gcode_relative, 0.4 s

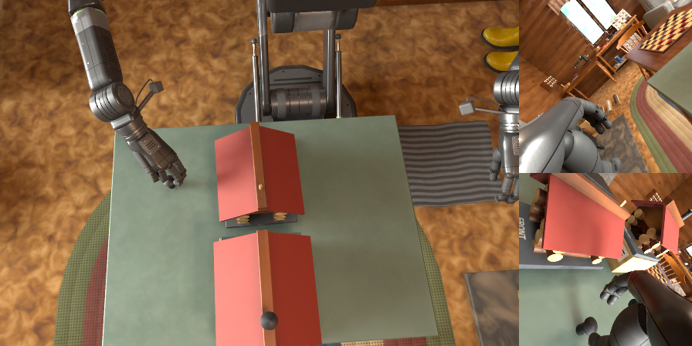R 458 -411 863, 15 0 -99, 70 71 11, 50, tips 15 14 124, 23 79 125, 7 79 126, -10 40 66, -21 39 60. L 574 339 933, 33 8 -94, -94 6 -33, 42, tips 14 -18 124, 24 -75 125, 6 -75 126, -10 -40 66, -21 -39 60. Base. Camera 854 -219 1850, -36 3 -93, 7 100 0

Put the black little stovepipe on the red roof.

T1 G91 G1 X-0.1 Y-7.1 Z-12.8 A-0.1 B0.5 C-1.5 S50.0
T2 G91 G1 X-0.3 Y-0.4 Z0.3 A0.0 B0.0 C0.0 S42.3
